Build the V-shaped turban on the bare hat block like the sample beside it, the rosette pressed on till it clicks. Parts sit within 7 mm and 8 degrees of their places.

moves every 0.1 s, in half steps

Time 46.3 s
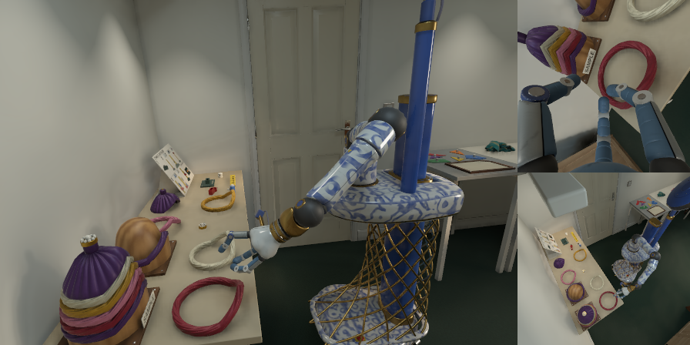C518 R476613409421560512559580491033t500453647i512507646m488507646e587528433

R576522499500492500500
R583528501500492500500
R568538501500492500500
R545546502500494500500
R516542502502496499500
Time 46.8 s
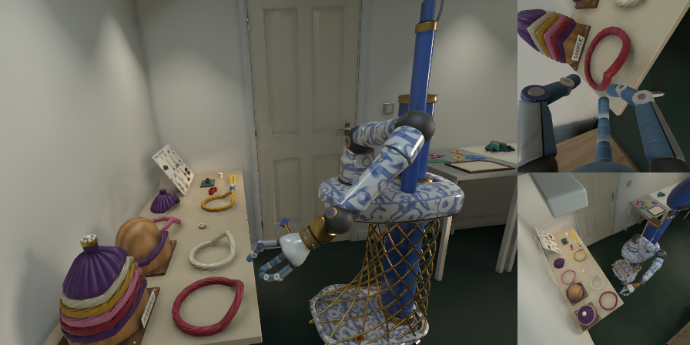C518 R494622409420559506559580495033t500453647i512507646m488507646e604533431

R496532502
R489522500
R492512501
R496504502
hold
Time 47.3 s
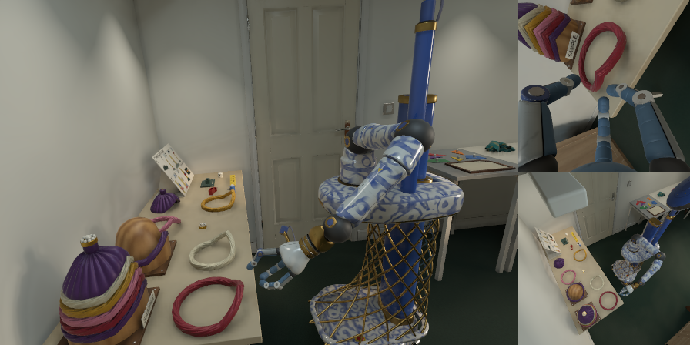C518 R493627409420560506560580496033t500453647i512507646m488507646e602537430

hold
R491510500
R483520501
R474532500
R468538501
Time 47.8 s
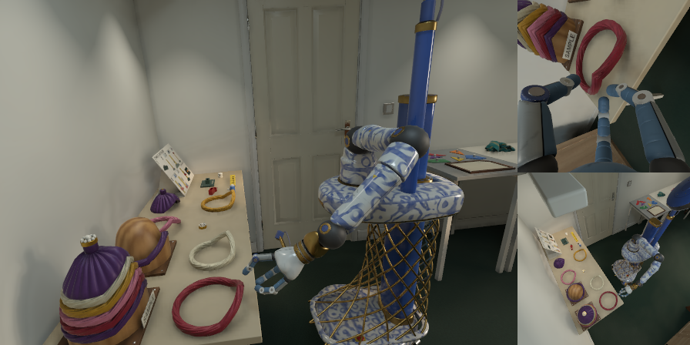C518 R489632409420560507560580496033t500453647i512507646m488507646e599541429

R465536500
R464530503
R469522503
R472516501
R480510500
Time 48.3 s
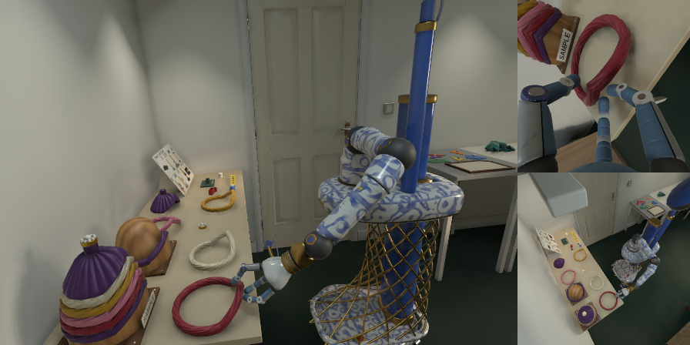C518 R480639410420560507560580496033t500453647i512507646m488507646e591549428

R487506501
R494502501
hold
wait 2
Rt500505500
Rt500505501
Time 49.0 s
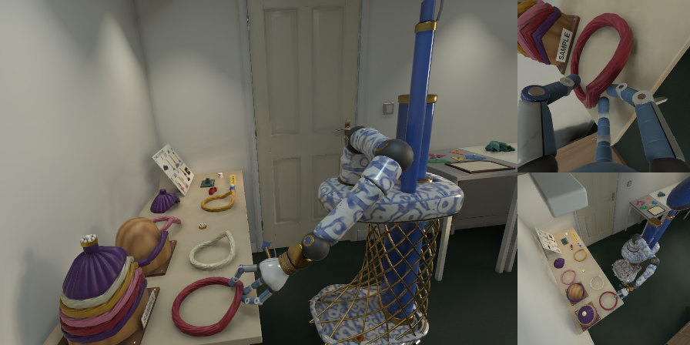C518 R479640410420560506560580496032t500454647i512507646m488507646e589550428

Rt500505500
Rt500505500
Rt500506500
hold
Rt500505500
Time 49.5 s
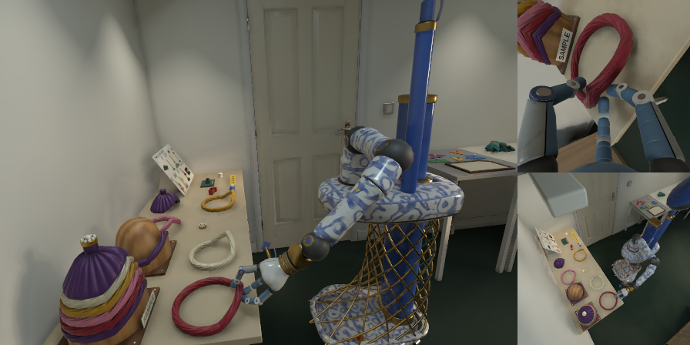C518 R479640410420560506560580496026t500463647i512507646m488507646e589550428

Rt500506500
Rt500506500
Rt500505500
Rt500506500m499499501
Rt500506499
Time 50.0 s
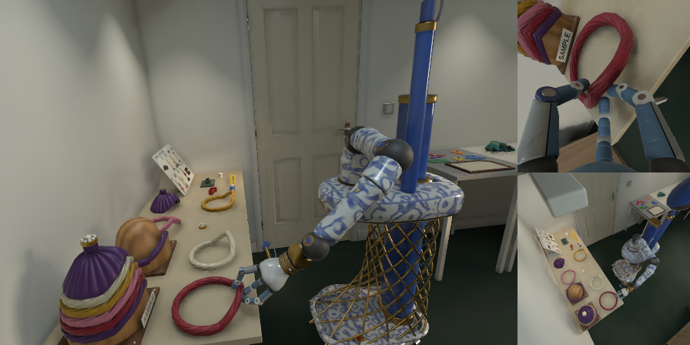C518 R479640410420560506560580496023t500468648i512507647m488508647e589550428

R501498502t500508498m499497500
R499484503t500509498i501497500m499496500
R497468503t500510497i501496500m499495499
R491448510
R485432520
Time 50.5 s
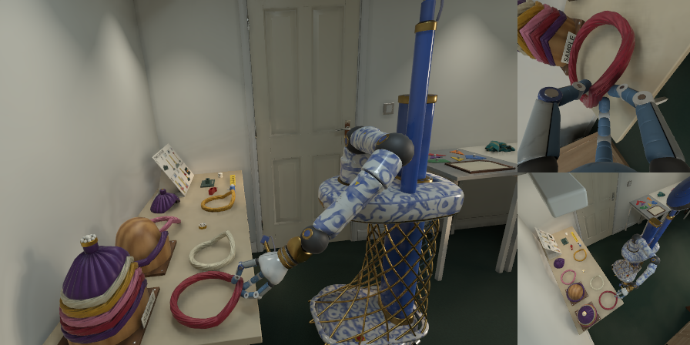C518 R478633410420560506560580496023t500471648i512509647m488508647e589544429

R477430536500500500500
R468440547500498500500
R469456544500498500500
R477472536500498500500
R484482524
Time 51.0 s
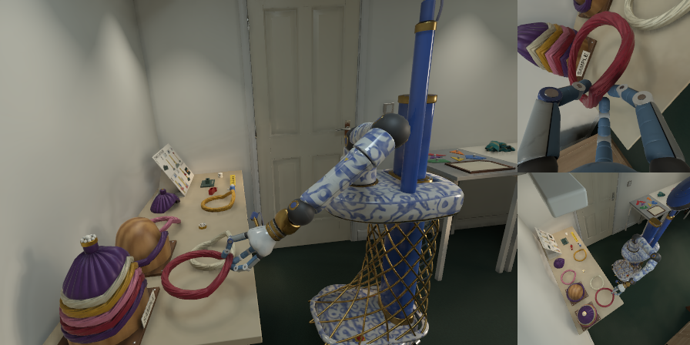C518 R472619421420560505560580497023t500471648i512509647m488508647e587532431

R489490514
R494494507
hold
hold
hold
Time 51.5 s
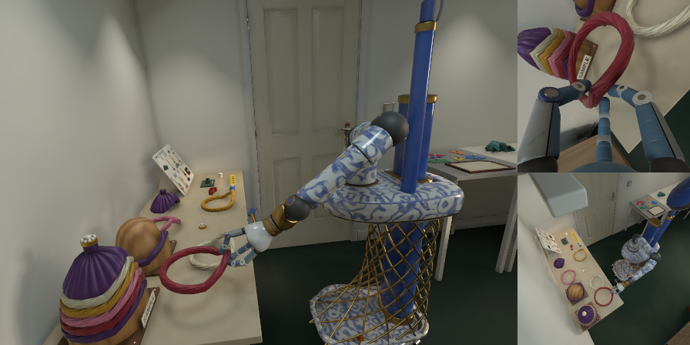C518 R470618423420560505560580497023t500471648i512509647m488508647e586531432

R493492510
R483482521
R470466535500498500500
R457454543
R448442547501496497500
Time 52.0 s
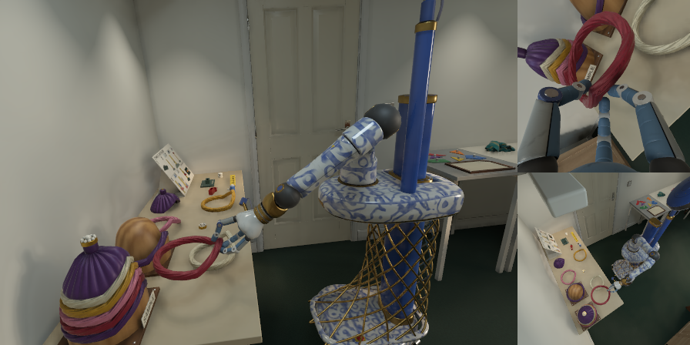C518 R463610430420560504560580498023t500471648i512509647m488508647e582526434

R441434550500494496500
R435432552500494496500
R434436553501494497500
R428444555501494497500
R425454559501494497500
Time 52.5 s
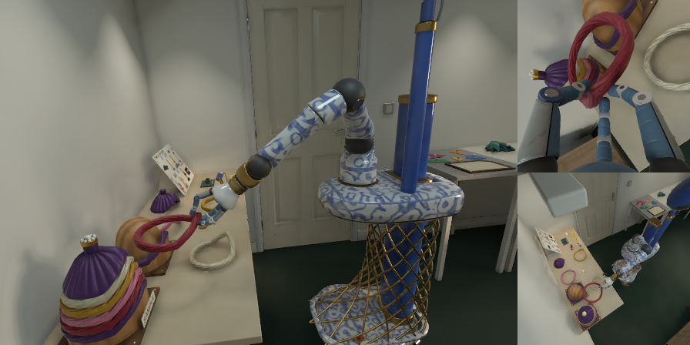C518 R445594444423563500563577502023t500471648i512509647m488508647e563508450

R422462560501494497500
R420470561500494496500
R418476562500494496500
R417482565501494497500
R417488565501494497500e425516607
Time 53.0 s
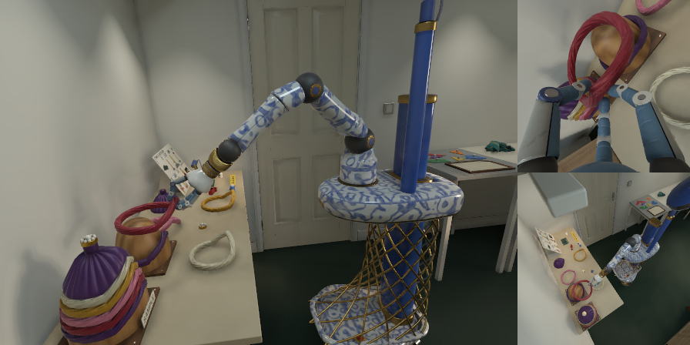C518 R423587461425566497566575507023t500471648i512509647m488508647e540502478

R417492565501492497500e426530606
R417502565500492496500e430546600
R422514560498494496500e437560584
R443548545499496498500e450564550
R469580524
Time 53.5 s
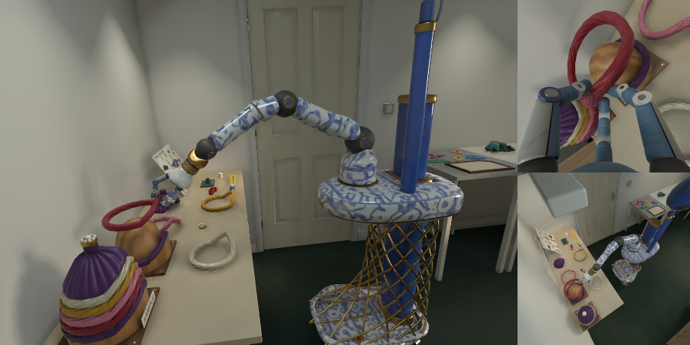C518 R405593477427568494568573510023t500471647i512509647m488508647e523514501

R487590506
R497588499
R502582499
R502574499
R501560497
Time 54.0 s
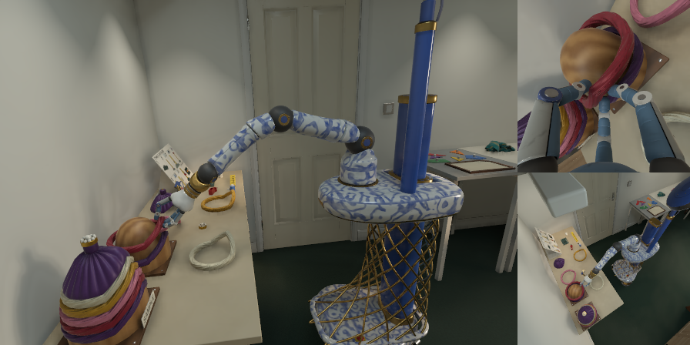C518 R404615477427568494568573510023t500471647i512509647m488508647e518527496

R502544499
R502528499
R500516500
hold
Rt500508498i500499500m501497499
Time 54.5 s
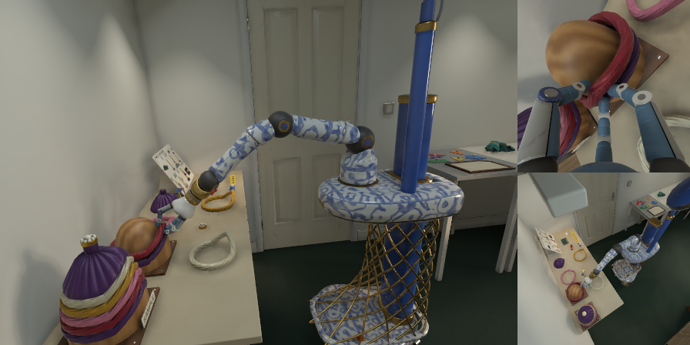C518 R404620477427568494567573510022t500470648i512508647m488508647e517532493

hold
Rt500509497
Rt500497499
Rt500496499m500496499
Rt500496499m500495499
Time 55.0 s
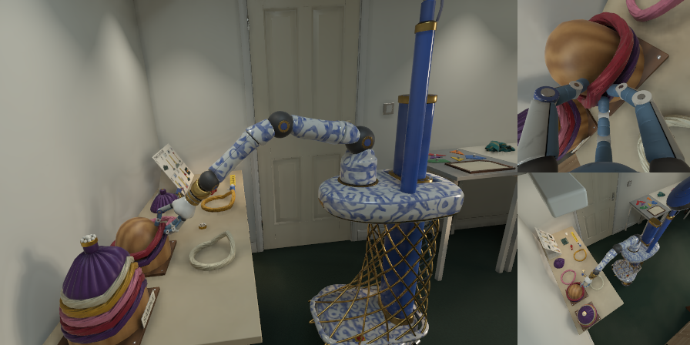C518 R404620477427568494568573510024t500466647i512506647m488506646e517532493

Rt500495500
Rt500493500m500498500
Rt500492501m500501501
Rt500492501i500501500m500503501
Rt500493500
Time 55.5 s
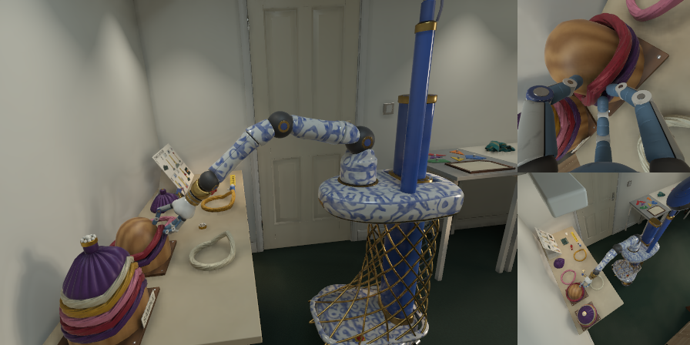C518 R404620477427568494567573510031t500456648i512506647m488506647e517532493

Rt500494499i500500499
R500502500499500498500t500495499m500501500
hold
Rm500502499
R500500500m500504499
